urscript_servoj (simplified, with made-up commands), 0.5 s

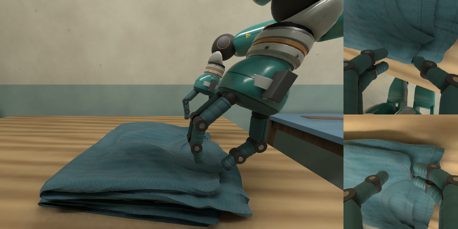R joints 91 84 -69 104 -76 65 -31, 522 -258 102, 12 31 -94, -32 -89 -34, 36, tips 0 -27 146, 12 26 147, -12 26 147. L joints 141 -4 -96 78 -67 88 -7, 315 -161 103, 16 36 -92, -31 -87 -39, 37, tips 0 28 146, 12 -27 147, -12 -26 147. Torso joints 412. Base. Head -22 14. Camera 186 -35 211, 90 -36 -24, -37 -93 0
right: servoj([1.5796, 1.4647, -1.2036, 1.8179, -1.3340, 1.1358, -0.5434])
right: rq_move(181)
right: set_thumb([0.000, -0.027, 0.146])
right: set_index([0.012, 0.026, 0.147])
right: set_middle([-0.012, 0.026, 0.147])
left: servoj([2.4631, -0.0685, -1.6804, 1.3588, -1.1742, 1.5287, -0.1138])
left: rq_move(180)
left: set_thumb([0.000, 0.028, 0.146])
left: set_index([0.012, -0.027, 0.147])
left: set_middle([-0.012, -0.026, 0.147])
set_torso([0.412])
set_base([0.000, 0.000, 0.0000])
set_head([-0.3834, 0.2443])

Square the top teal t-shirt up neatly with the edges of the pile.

right: servoj([1.5925, 1.4133, -1.2343, 1.7997, -1.4019, 1.1820, -0.4974])
right: set_middle([-0.012, 0.027, 0.147])
left: servoj([2.4548, -0.1249, -1.7042, 1.3341, -1.1816, 1.5338, -0.0843])
left: set_index([0.012, -0.026, 0.147])
left: set_middle([-0.012, -0.027, 0.147])
